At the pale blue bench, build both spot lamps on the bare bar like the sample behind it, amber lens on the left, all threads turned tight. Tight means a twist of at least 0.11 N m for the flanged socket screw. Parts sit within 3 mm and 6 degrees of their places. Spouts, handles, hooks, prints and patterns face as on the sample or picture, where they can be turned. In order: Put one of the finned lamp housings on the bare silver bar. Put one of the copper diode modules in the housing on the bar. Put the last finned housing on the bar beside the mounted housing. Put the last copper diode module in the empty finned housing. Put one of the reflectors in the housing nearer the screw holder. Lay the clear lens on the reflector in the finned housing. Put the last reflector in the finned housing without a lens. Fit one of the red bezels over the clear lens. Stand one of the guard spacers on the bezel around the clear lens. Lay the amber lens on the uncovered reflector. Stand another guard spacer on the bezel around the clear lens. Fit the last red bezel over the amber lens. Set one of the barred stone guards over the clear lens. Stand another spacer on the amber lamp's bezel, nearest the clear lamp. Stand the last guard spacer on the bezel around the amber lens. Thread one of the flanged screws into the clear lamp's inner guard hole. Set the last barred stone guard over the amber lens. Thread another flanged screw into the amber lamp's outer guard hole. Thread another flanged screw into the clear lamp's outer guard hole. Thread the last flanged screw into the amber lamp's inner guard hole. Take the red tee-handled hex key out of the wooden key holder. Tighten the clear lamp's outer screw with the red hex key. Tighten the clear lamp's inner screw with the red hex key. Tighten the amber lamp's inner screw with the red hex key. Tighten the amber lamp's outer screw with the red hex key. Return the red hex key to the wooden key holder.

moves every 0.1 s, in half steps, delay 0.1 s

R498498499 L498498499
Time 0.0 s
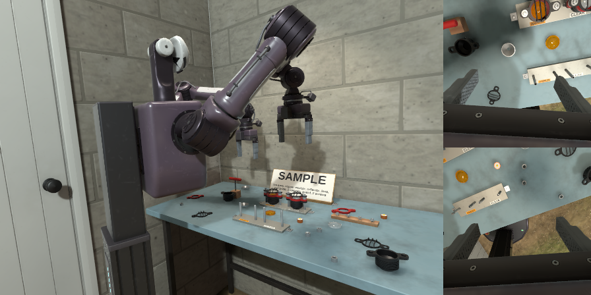C507 R562526470500600500552500415110e540456399 L528549547500600500552500415110e456466563

E496491
E486469
E476447
E472440
E479454
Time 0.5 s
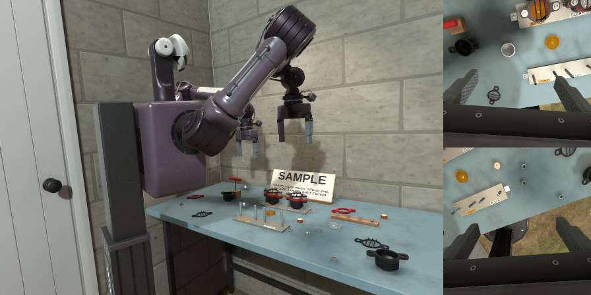C507 R562526470500600500552500415110e540456399 L529549547500600500552500415110e456466563

hold
hold
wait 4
R497500498
L497500498
hold
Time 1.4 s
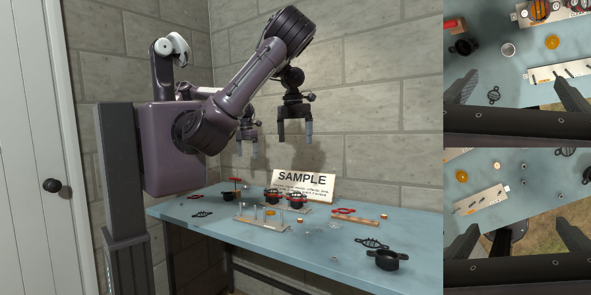C507 R562526470500600500552500415110e540456399 L528549547500600500552500415110e456466563

R497500501e507494504 L498500499e506496501
Re510490504 Le508490502
R498500499e511488502 Le509488505
Re511486502 Le509488505
Re512484503 Le510486506
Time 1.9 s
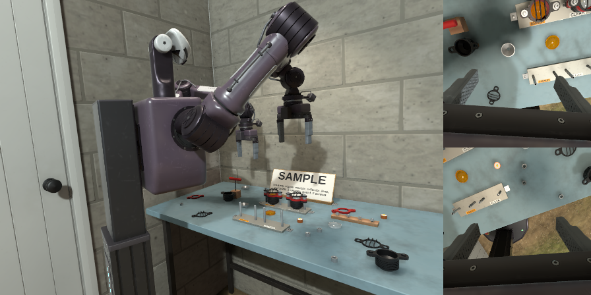C507 R562526470500600500552500415110e541454398 L528549547500600500552500415110e457464564

Re514482504 Le510484506
Re514480504 Le510482506
Re514478504 Le513480506
Re514476504 Le513480506
Re516476505 L497500501e513480506
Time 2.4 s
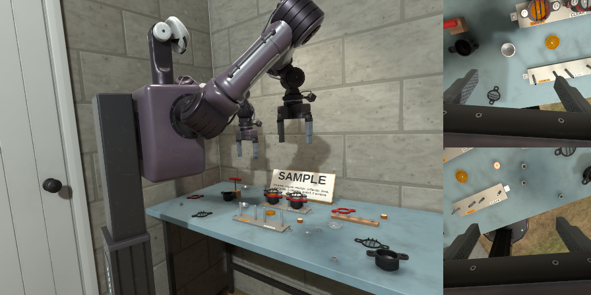C507 R562526470500600500552500415110e545447398 L528549547500600500552500415110e459457566

Re516476505 Le513480506
Re515476507 L498500499e514478504
Re515476507 Le515480502
R497500498e514476508 Le514480504
Re514476508 Le514480504
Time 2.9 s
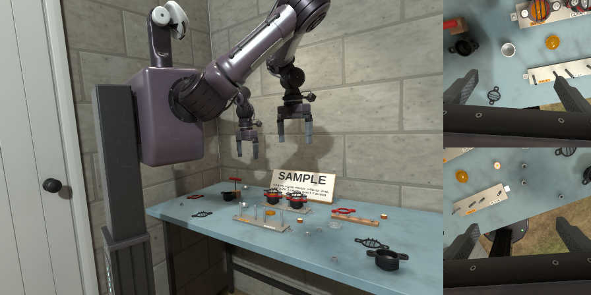C507 R562526470500600500552500415110e548440398 L528549547500600500552500415110e462451568

Re514476508 Le515480502
Re513476510 Le515480502
Re513476510 Le515482502
Re512476512 Le515482502
Re512478512 L497498498e514482499
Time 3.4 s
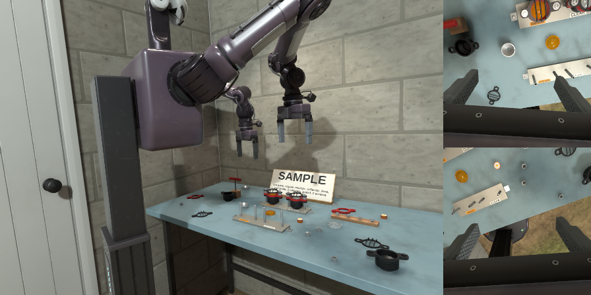C507 R562527470500600500552500415110e551433400 L528549547500600500552500415110e465445569

Re510482511 Le513484498
Re508486510 L498496499e512488500
R498496499e506488509 Le510492499
Re505492508 Le508494498
hold
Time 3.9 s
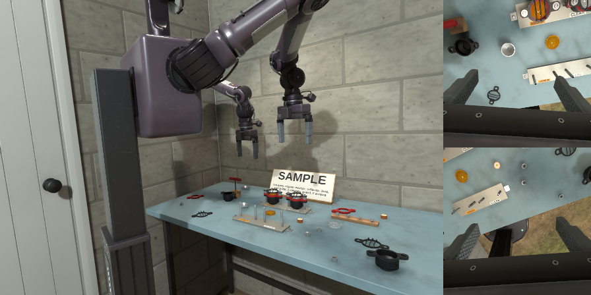C507 R562526470500600500552500415110e553429401 L528549547500600500552500415110e467442569

Re503498507 Le506498499
hold
hold
R497498498
hold
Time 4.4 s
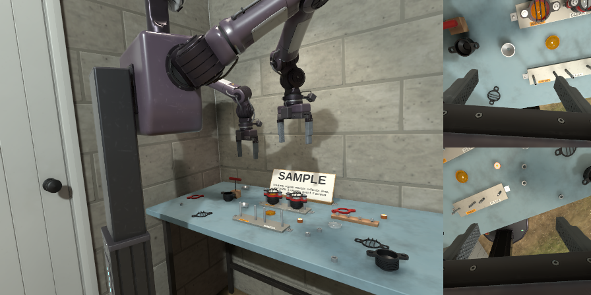C507 R562526470500600500552500415110e553429401 L528549547500600500552500415110e467441569

hold
B501499501
B507496506
B515490515
B524484523
B532480530
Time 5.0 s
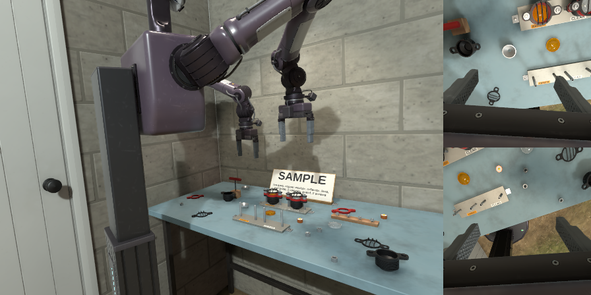C507 R567526475500600500556500417110e562429406 L530548550500600500556500417110e470442569

B538476535
B542474538
B543473540
B543474540
B540475538
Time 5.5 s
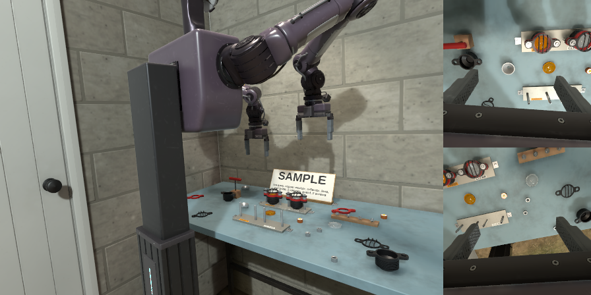C507 R591527494500600500567500426110e594429424 L543549562500600500567500426110e479441573

B536478534
B530481529
B523486522
B514491514
hold
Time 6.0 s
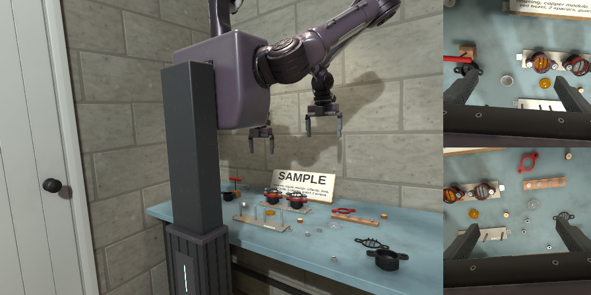C507 R604527508499600500574500433110e614428439 L550549572499600500574500433110e484441576

hold
hold
hold
hold
hold
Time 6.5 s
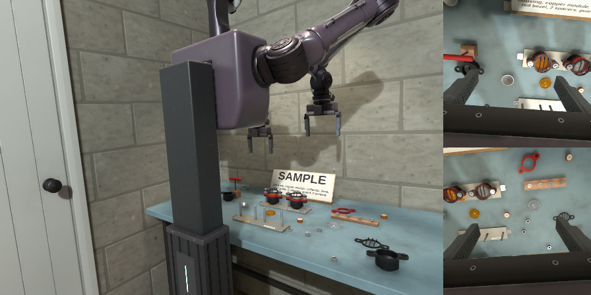C507 R602526508500600500574500433110e614429439 L548548572500600500574500433110e484441575

hold
hold
hold
hold
R496500487500494500467 L489506502500502500500
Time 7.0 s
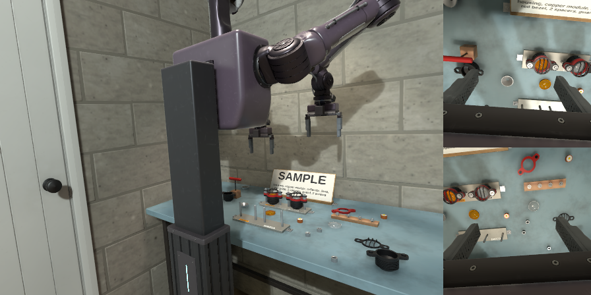C507 R603526508500600500574500433110e614429439 L549549572500600500574500433110e484441576

R498504474500486500500 L478516506500506500500e487520509
R501514453500472500500 L461530514500510500500e466540520
R502526434500460500500 L445542520500514500500e449554524
R499540418500454500500 L431552522500518500500e441556521
R499552412500450500500 L422556524500520500500e436548515
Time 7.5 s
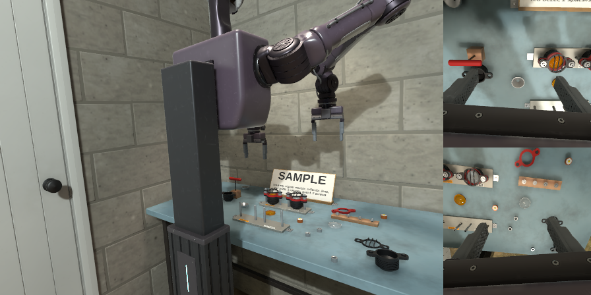C507 R603531496500600500588500453079e615430431 L539557576500600500568500426110e476449579

R499560412500448500500 L424556526501520499500e436548509
R500562414500450500500 L426556526501520499500e435548505
R502562415499452499500 L431554525500520500500e442544501
R503564417500450497500 L439548522500516500500e453538499
R503564417501450499500 L457534515500512500500e470526497
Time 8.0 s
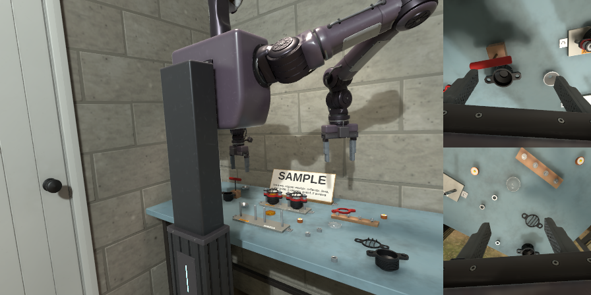C507 R604550471500600500600500504077e617443408 L518574584500600500552500414110e455464581

R503560417500452500500 L473518509500508500500e482516495
R502548431499460499500 L489506502
R500538446499470499500
R499532455499474499500e469572439
R501532456500474500500e447608426 L499498501
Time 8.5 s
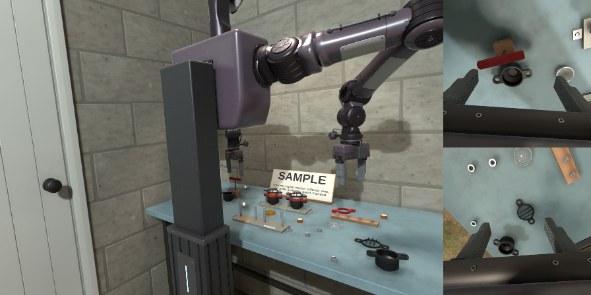C507 R604563454500600500592500538077e609462387 L514576585500600500548500413110e452466581

R498536450500470500500e427618428
R497540443500468500500e422590441
R498544438500466500500e425554449
R499552428499460499500
R501560421499454499500
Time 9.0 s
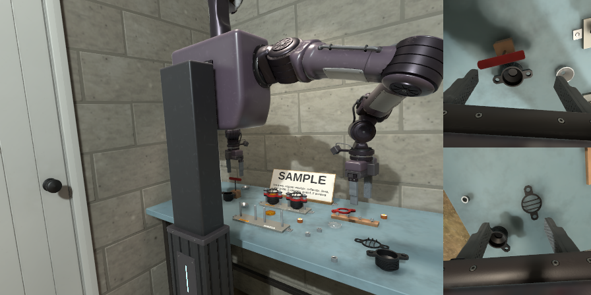C507 R605575438499600500576500565077e587484370 L514576585500600500549500413110e452466581

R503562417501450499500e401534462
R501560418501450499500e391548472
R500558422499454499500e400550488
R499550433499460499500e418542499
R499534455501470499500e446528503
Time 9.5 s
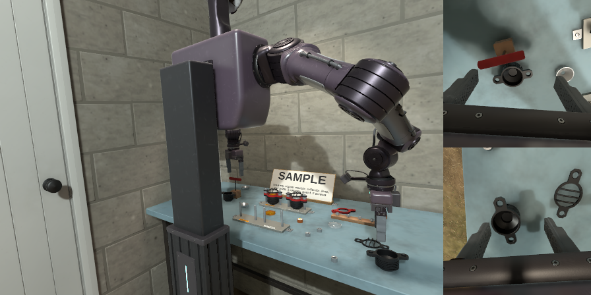C507 R605592417499600500542500591077e560495364 L514576585500600500549500413110e453466581

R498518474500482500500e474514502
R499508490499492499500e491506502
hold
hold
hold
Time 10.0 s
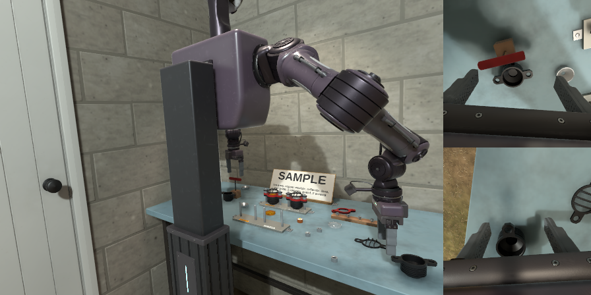C507 R605595413500600500534500594077e556497364 L514576585500600500549500413110e453466581

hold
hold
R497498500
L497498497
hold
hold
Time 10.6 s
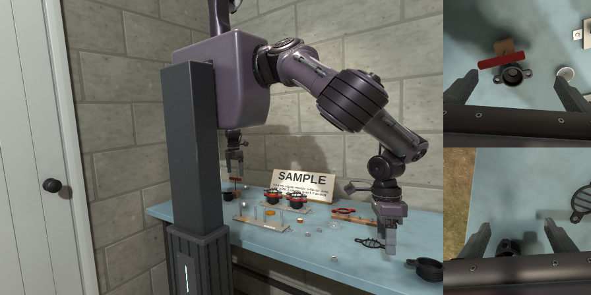C507 R605594413500600500534500594077e556497364 L514576585500600500549500413110e452466581

R499498499
R506498492e500506503
R519498483e498514507
R541498468e504518510
R556500455e521510508
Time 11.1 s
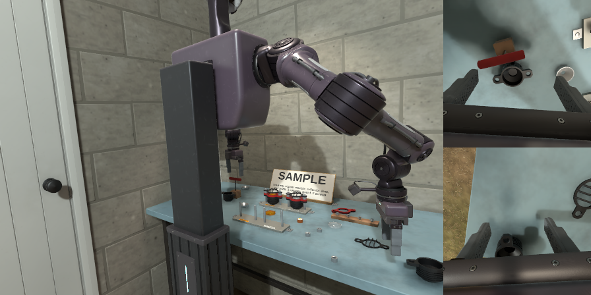C507 R610594410500600500534500594077e556499365 L514576585500600500549500413110e452466581

R562500452e534500505
R559500455e535496503
R540498467500500500500e525498504
R522498480
R509498492
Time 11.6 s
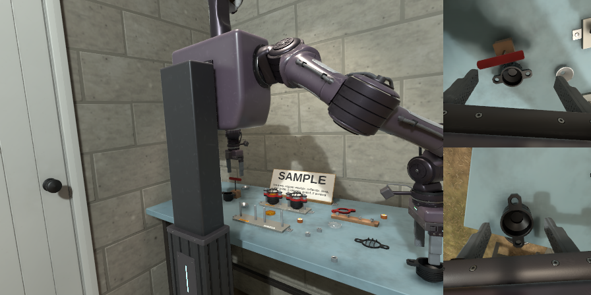C507 R623595400499600500534500594077e563499366 L515576584500600500549500413110e452466581

hold
hold
hold
R497506500
R497516500
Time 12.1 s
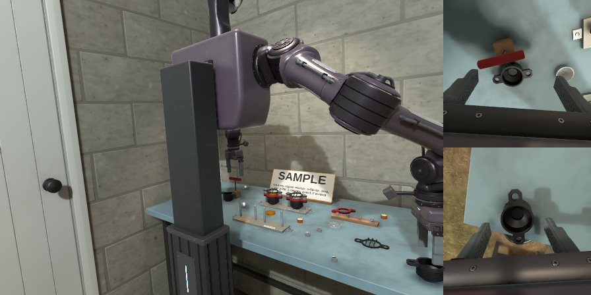C507 R624595400500600500534500594077e563499366 L514576584500600500549500413110e452466581

R497530500
R497538500
R497530500
R499518499
R499508499
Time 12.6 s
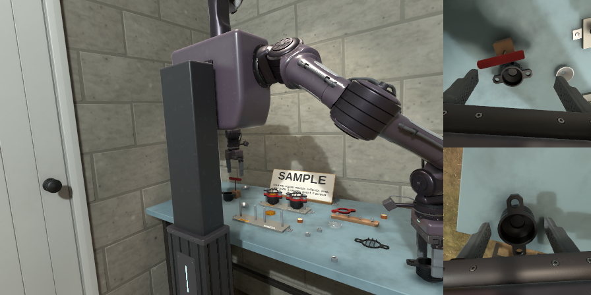C507 R623603400500600500534500594077e564501367 L514576584500600500549500413110e452466581

R497502500
hold
hold
R497498500500502500473
hold
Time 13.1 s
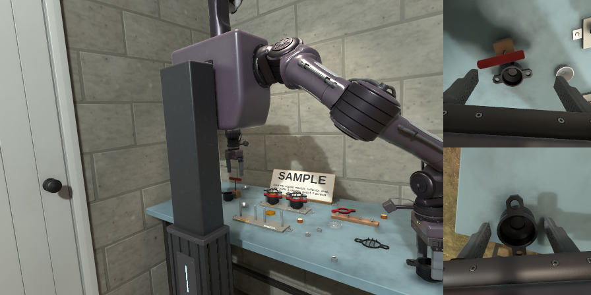C507 R623604400500600500535500594077e564502368 L514576584500600500549500413110e452466581

hold
hold
hold
hold
R499496499
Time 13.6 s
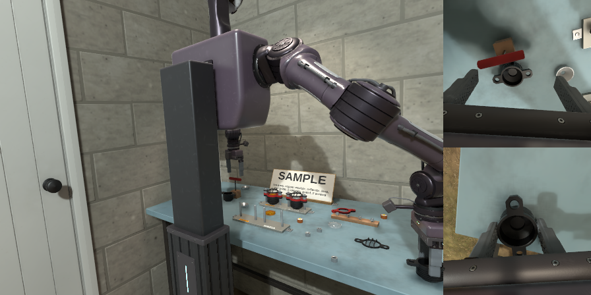C507 R623603400500600500535500594054e564502368 L514576584500600500549500413110e452466581

R499486499
R497474500
R491464508
R481460520500502500500
R464466538500504500500
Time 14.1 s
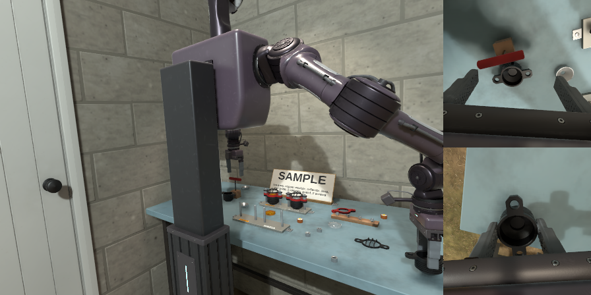C507 R622597402500600500536500593054e562500366 L514576584500600500549500413110e452466581

R449478554500506500500
R437484570500508500500
R431482579500510500500
R428482581500510500500e485522511
R428482581501510499500e505512509
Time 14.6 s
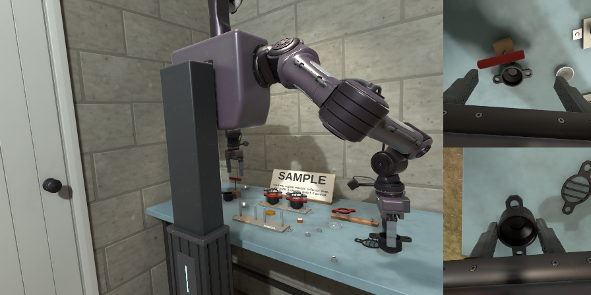C507 R605592421500600499543500590054e557503367 L514576585500600500549500413110e452466581

R426482583501510501500e532500503
R426482583501510501500e561492507
R428482581500510500500e586490517
R428484581500510500500e597502533
R428484578501510501500e588522553
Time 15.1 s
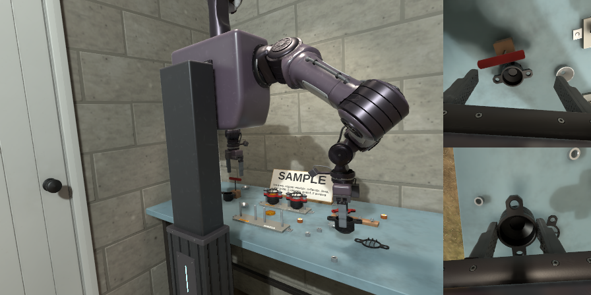C507 R587587442501600500550500586054e569502369 L514576585500600500549500413110e452466581

R431482573501510501500e570542569
R446486560501508501500e557538569 L497498500
R459490545501506501500e562518565
R466492536e572500567
R467492532500504500500e574492573
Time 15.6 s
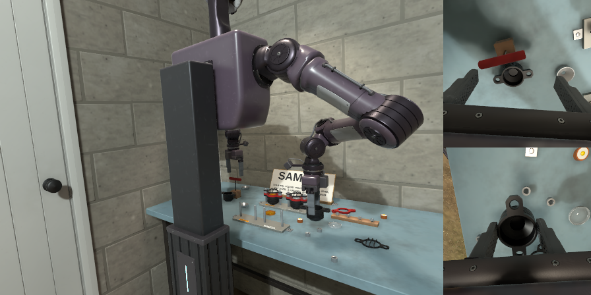C507 R571584460500600500556500583054e593508389 L514576585500600500549500413110e452466581

R467492532500506500500e571490582
R467494535e565490590
R466494536500504503500e553488598
R466494536499506501500e546488599
R461494540500506500500e536490608
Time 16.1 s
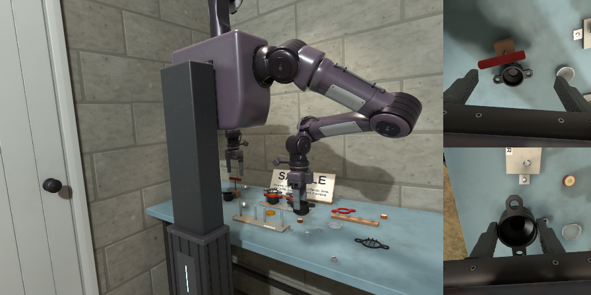C507 R563583470500600500561500579054e609505413 L514576585500600500549500413110e452466581

R448494555500506500500e527490640
R437496570500508500500e511488665
R440496571500508500500e491488651
R444496561500508500500e481490619
R458496540e480492580
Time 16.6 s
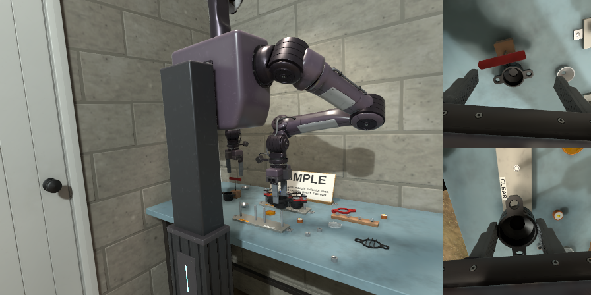C507 R547582487500600500566500575054e610503451 L514576585500600499549499413110e452466581

R476498521500502500500e488494543
R490498507e495494518
Re501496504
hold
hold
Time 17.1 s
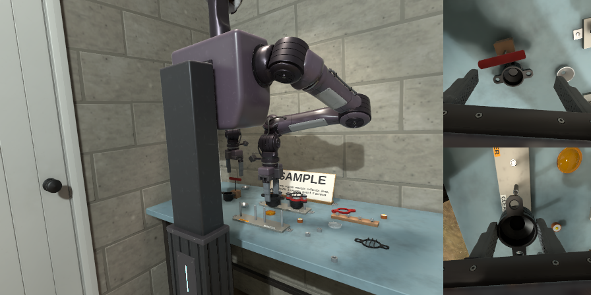C507 R544582490500600500567500574054e608502457 L514576585500600500549500413110e452466581

hold
hold
R502498496
hold
hold
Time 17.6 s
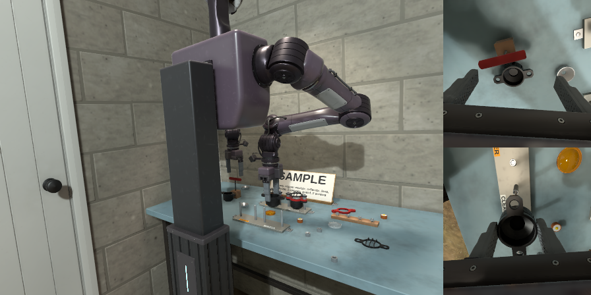C507 R544582490500600500567500575054e608502457 L514576585500600499549499413110e452466581

hold
hold
R497514500500502500500e501494507
R496528504501504499500e501490516
R497532503e502486517
R497530500501502501500e502486514
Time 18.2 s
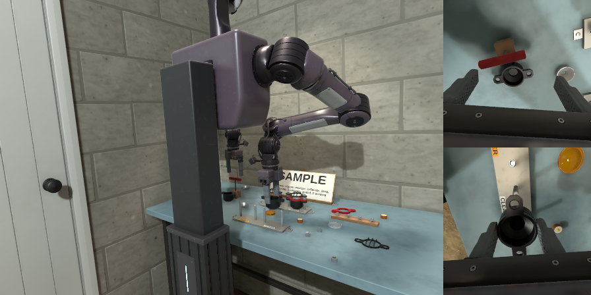C507 R544586491501600500568500573054e608500460 L514576585500600499549499413110e452466581

R501530499e501494504
R502530496
R500524497
R499518496
R500518497
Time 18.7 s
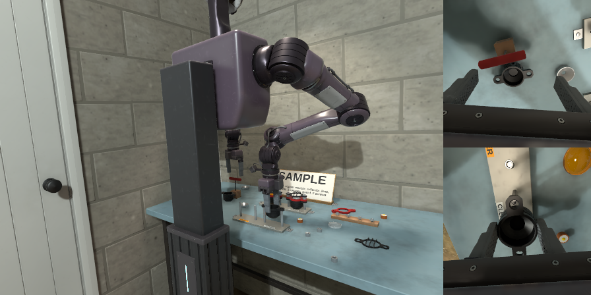C507 R544594491500600500568500573054e607501460 L514576585500600500549499413110e452466581

R500524497
R500524497500500500500
R500522497e493516490
R500514497e495514488
R500508497
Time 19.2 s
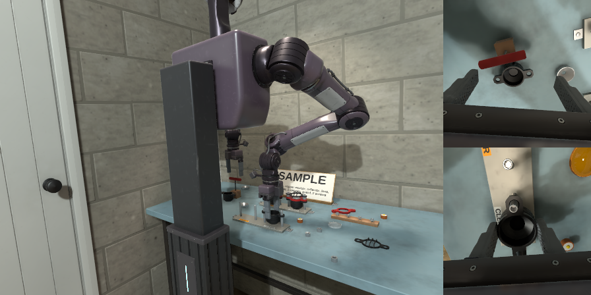C507 R544600491500600500568500573054e606505458 L514576585500600499549499413110e452466581

hold
hold
R500500497500500500511
hold
hold
hold
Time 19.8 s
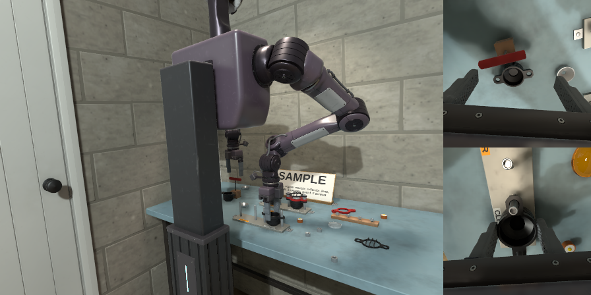C507 R544601491500600500568500573058e606505458 L514576585500600499549499413110e452466581

hold
hold
R499496499
R499486499
R501472499
R503456497
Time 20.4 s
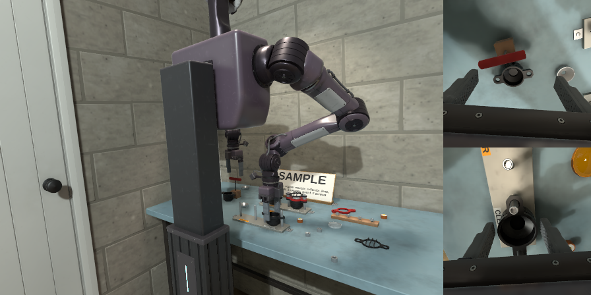C507 R544599491500600500568500573065e606504458 L514576585500600499549499413110e452466581

R507446499
R520456501
R539474505
R565490509
R583498511
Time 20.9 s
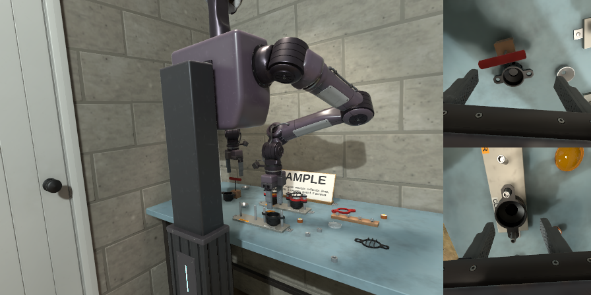C507 R550589493500600500568500573065e612498454 L514576585500600499549499413110e452466581

R587510513
R580520514e519478470
R562530509
R539534505
R518528500
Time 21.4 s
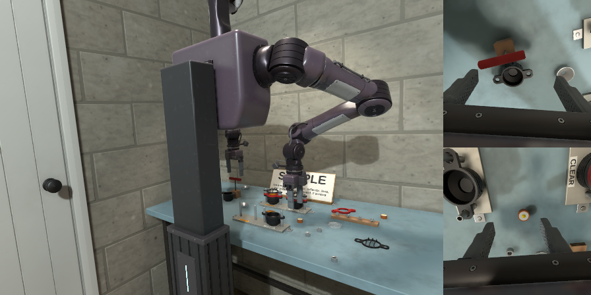C507 R570593496500600500568500573065e616493446 L514576585500600500549500413110e452466581

R504516499
R500506497
hold
R499500499
hold
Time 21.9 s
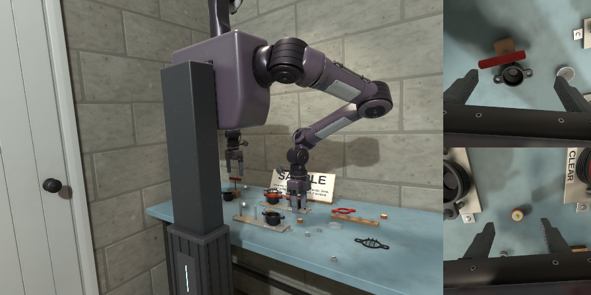C507 R572598496500600500568500573065e616494446 L514576585500600500549499413110e452466581

R499500499500500500475
R500508497
R500518497
R499532499
R500542500
R500536497
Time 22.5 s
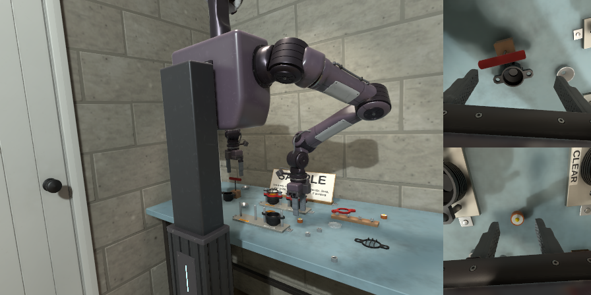C507 R572603497500600500568500573040e614498446 L514576585500600500549499413110e452466581

R500522497
R499510499
hold
hold
R500498497
R500498497500500500478
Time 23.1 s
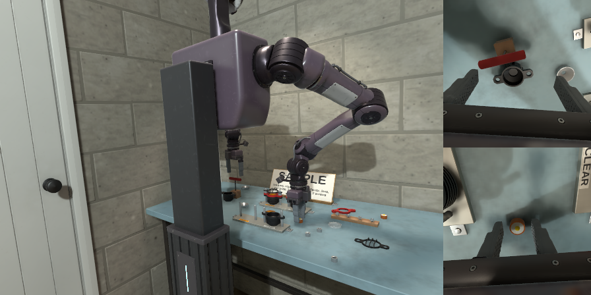C507 R572608496500600500568500573040e613499447 L514576585500600499549499413110e452466581

hold
hold
hold
hold
hold
R500498497
